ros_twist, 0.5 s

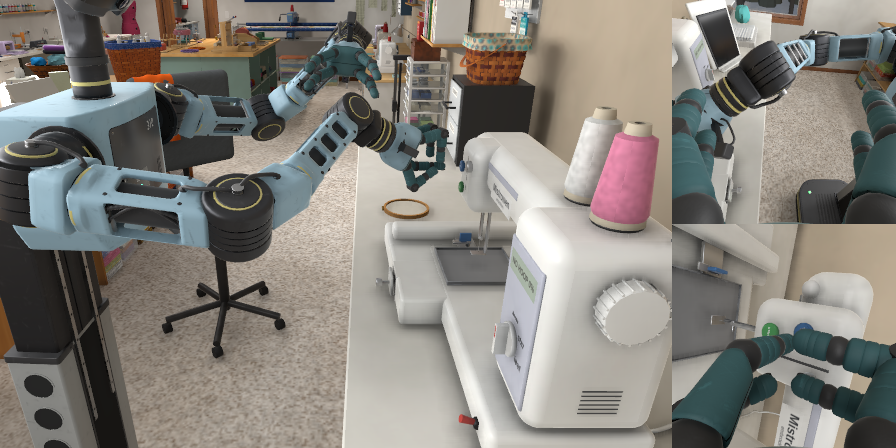R 658 106 278, 79 36 -49, 45 20 87, 0, tips 1 2 132, 19 13 106, -19 13 106, -19 -13 106. L 468 166 429, -7 -96 -28, -99 4 10, 112, tips 19 66 131, 19 -66 131, -19 -66 131, -19 66 131. Camera 512 -864 587, -5 91 -41, 100 5 0

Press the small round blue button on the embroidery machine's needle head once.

right_twist: {linear: {x: -0.143, y: -0.064, z: 0.002}, angular: {x: -0.14, y: 0.30, z: 0.00}}
right_gripper: {position: 0.000}
right_thumb: {thumb_x: 0.000, thumb_y: -0.003, thumb_z: 0.001}
right_index: {index_x: 0.000, index_y: 0.000, index_z: 0.000}
right_middle: {middle_x: 0.000, middle_y: 0.000, middle_z: 0.000}
right_ring: {ring_x: 0.000, ring_y: 0.000, ring_z: 0.000}
left_twist: {linear: {x: -0.002, y: -0.001, z: 0.001}, angular: {x: 0.00, y: 0.00, z: 0.00}}
left_gripper: {position: 0.112}
left_thumb: {thumb_x: 0.000, thumb_y: 0.000, thumb_z: 0.000}
left_index: {index_x: 0.000, index_y: 0.000, index_z: 0.000}
left_middle: {middle_x: 0.000, middle_y: 0.000, middle_z: 0.000}
left_ring: {ring_x: 0.000, ring_y: 0.000, ring_z: 0.000}
